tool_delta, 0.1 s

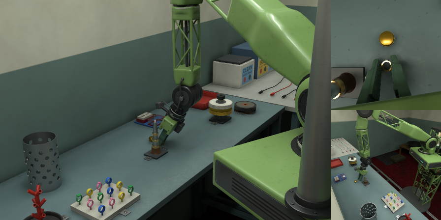R -34 679 1429, -43 88 20, 42 0 91, 19. Camera 1483, -1 35 93, 100 2 0

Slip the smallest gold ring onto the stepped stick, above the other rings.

R500500500500500500490
